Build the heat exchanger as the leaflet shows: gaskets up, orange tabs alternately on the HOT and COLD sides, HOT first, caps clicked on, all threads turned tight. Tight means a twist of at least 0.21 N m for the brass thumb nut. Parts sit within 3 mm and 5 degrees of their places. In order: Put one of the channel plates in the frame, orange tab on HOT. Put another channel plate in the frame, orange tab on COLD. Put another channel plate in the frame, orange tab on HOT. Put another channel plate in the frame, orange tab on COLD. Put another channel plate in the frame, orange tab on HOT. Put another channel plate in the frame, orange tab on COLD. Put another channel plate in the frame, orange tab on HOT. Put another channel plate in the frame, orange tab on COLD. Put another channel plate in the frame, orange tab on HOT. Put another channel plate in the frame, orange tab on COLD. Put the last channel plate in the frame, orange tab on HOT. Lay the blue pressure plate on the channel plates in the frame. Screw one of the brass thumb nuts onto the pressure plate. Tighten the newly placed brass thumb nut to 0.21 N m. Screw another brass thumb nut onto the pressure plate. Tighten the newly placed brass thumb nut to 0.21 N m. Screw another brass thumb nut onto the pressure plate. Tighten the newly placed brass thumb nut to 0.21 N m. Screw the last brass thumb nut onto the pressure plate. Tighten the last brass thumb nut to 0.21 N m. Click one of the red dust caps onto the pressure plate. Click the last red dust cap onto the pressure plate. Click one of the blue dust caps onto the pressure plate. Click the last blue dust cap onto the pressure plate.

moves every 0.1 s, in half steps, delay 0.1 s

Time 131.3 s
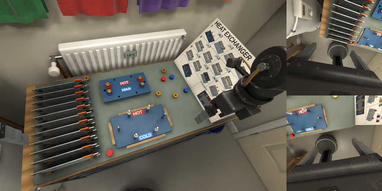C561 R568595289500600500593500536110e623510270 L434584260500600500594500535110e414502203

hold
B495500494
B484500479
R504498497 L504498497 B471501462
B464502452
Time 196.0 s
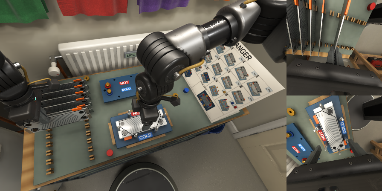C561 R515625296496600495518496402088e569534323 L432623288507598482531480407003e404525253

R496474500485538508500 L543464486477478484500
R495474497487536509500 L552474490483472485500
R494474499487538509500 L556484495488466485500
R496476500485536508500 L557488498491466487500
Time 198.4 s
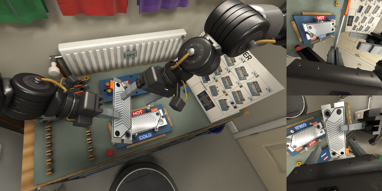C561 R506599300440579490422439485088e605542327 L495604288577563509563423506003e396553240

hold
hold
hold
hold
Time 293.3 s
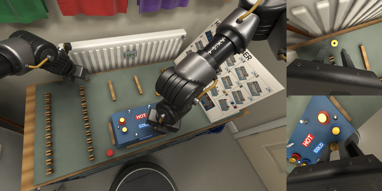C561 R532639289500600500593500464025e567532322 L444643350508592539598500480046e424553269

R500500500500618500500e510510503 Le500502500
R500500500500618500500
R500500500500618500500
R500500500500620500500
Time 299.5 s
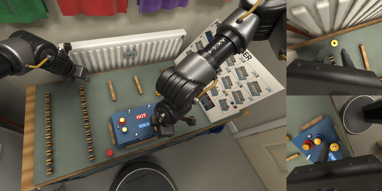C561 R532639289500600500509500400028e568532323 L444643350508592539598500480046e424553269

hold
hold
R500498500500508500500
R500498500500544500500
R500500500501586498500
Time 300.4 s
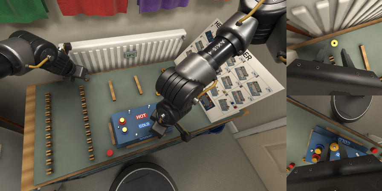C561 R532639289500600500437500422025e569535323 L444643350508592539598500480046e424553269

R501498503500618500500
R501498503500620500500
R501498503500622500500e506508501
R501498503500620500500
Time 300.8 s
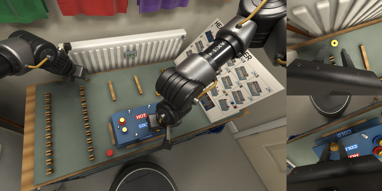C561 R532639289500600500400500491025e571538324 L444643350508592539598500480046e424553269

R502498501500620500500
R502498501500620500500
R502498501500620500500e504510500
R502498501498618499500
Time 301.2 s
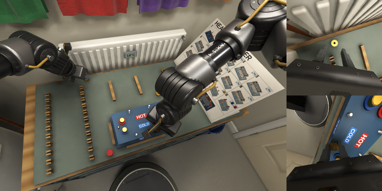C561 R532639289500600500424500565025e572540324 L444643350508592539598500480046e424553269

R502498501498618499500
R502498501500620500500e504510500
R502500501500620500500
R502500501500616500500
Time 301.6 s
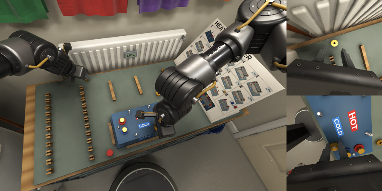C561 R532639289500600500492500600027e573542324 L444643350508592539598500480046e424553269

R500500500500580500500
hold
hold
hold
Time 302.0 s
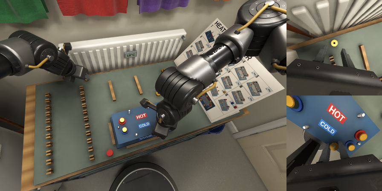C561 R532639289500600500536500593027e574544324 L444643350508592539598500480046e424553269

L504526511
L505552521
L506560523
L504546522
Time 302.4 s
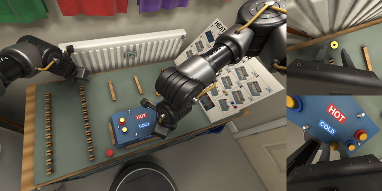C561 R532639289500600500536500593027e574544324 L445649353508592539598500480046e428556270

R500500500500500500500 L502532514
L502522510
L502512505
hold
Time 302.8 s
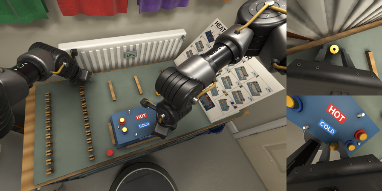C561 R532639289500600500536500593027e574544324 L445655355508592539598500480046e436562273

hold
R500500500500500500510 L500500500500500500460
L500500500500500500460
L500500500500500500460
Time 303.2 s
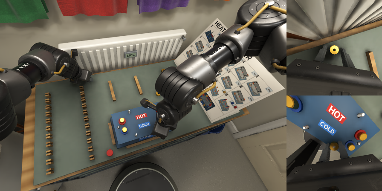C561 R532639289500600500536500593028e574544324 L445655356508592539598500480046e437563273

L500500500500500500460
hold
hold
R502494501 L501494498
R503466508e506462505 L508464493500504500500
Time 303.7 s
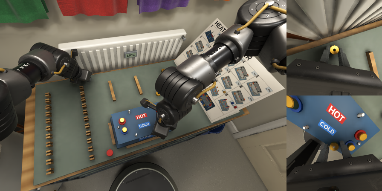C561 R532639289500600500536500593037e574544324 L445655356508592539598500480027e437563273

R504440522500504500500 L517432484500510500500
R510442555501510503500 L536414469500520500500e434432480
R517466585503516504509 L555414454501528498500e438432480
R524488608502518505500 L568420445500534500500e449434481
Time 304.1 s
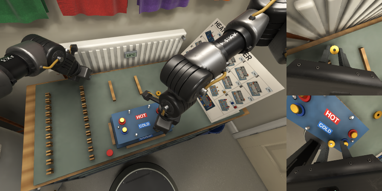C561 R533631293499600500539500592037e578536325 L448645353510591539597500474027e429555271

R525496614504518506500 L574428443500536500500
R524502616504520506500 L577442436498538499500
R523508610504520506500 L580458431498538499500
R521516609504520504500 L587474425498538499500
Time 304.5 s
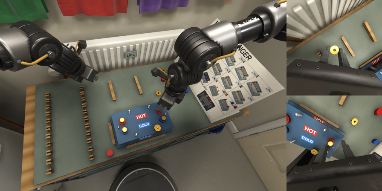C561 R538629315496600502550500587046e593534327 L462631342519591536588501453027e420544267

R521520609506518505500 L590490424498536499500e498490499
R524526613506518505500 L593500424498536499500e502494501
R524526611504520504500 L591504423498536499500e510498507
R524526611504520504500 L591506423500536500500e513506509
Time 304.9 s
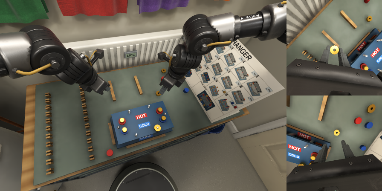C561 R542633336493600506560500580046e601536327 L479628327527591530574500433027e419542267

R523524610506520505500 L591504423500536500500e521502515
R521526609506518505500 L589504422501536498500e527502518
R522526607504518504500 L584504428498532499500e529504519
R521524609504518504500 L556500452498522499500
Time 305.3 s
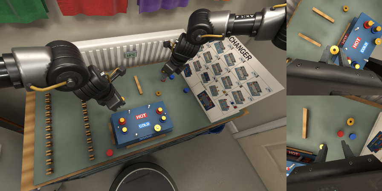C561 R547638357491599509570500571046e602541327 L496629312533591523556501417027e422542269

R520524602506518505500
R513516567505512503500
R503506529
L498500499
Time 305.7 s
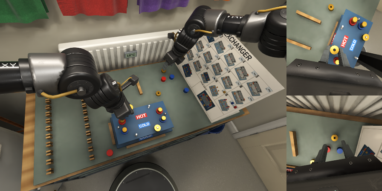C561 R551642376489599513578500563046e597546327 L503629306536591519548500412027e425543271

hold
hold
hold
hold
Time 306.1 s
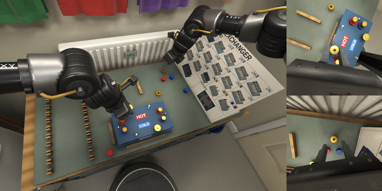C561 R551642377489598514578500563046e596546327 L503629306536591519548500412027e425543271

R498502499
hold
hold
hold
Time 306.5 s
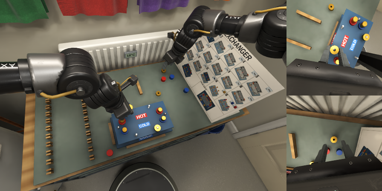C561 R551643377489598514578500563046e596546327 L503629306536591519548500412027e425543271

L500512500
L501522498
L501526498
L501520498
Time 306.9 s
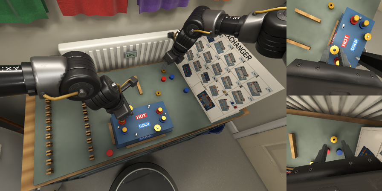C561 R551643377489598514578500563046e596546327 L503632306536591519548500412027e425545271

L500514500
L500512500
L500510500
L500510500
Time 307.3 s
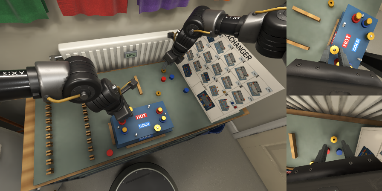C561 R551643377489598514578500563046e596546327 L503635306536591519548500412027e426547271

L500510500
L500508500
L500506500
hold
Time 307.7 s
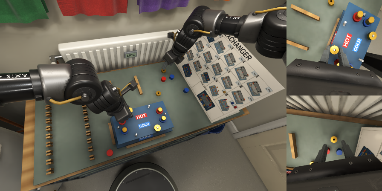C561 R551643377489598514578500563046e596546327 L503637306536591519548500412027e426549270

hold
L500502500500500500510
L500502500500500500509
hold
hold
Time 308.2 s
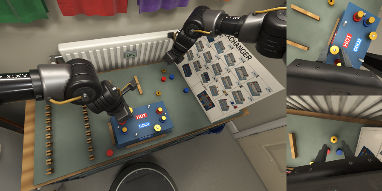C561 R551643377489598514578500563046e596546327 L503637306536591519548500412037e426549270

L501500498499500502500
L501502498493500514500
L500502500486500527500
L499502502482500536500
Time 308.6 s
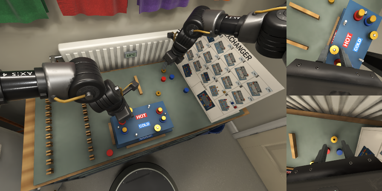C561 R551643377489598514578500563046e596546327 L503638306531594516548500412036e428548272

L500502500479500537500
L500500500479500537500e606468543
L498500499481494533500
L498498499486470522500
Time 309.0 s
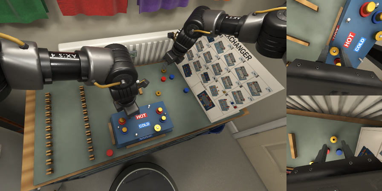C561 R551643377489598514578500563046e596546327 L503638306508600504548500412036e445542280

L499500497493448510500
L498500499498456504500
hold
hold
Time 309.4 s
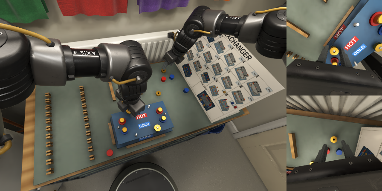C561 R551643377489598514578500563046e596546327 L503638306500600500569500427036e454542282

L500500500500500500464
hold
hold
hold
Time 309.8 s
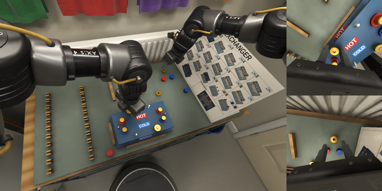C561 R551643377489598514578500563046e596546327 L503638306500600500569500428029e454542282

hold
hold
L500500500500508500500
L500500500500544500500e503484499
L500500500500586500500
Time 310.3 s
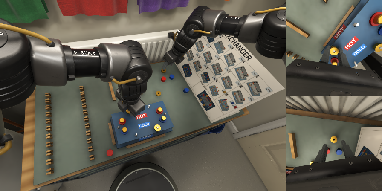C561 R551643377489598514578500563046e596546327 L503638306500600500566500425025e454542282

L500500500500614500500
L500500500501620498500e512464504
L500500500501620498500
L500500500500620500500
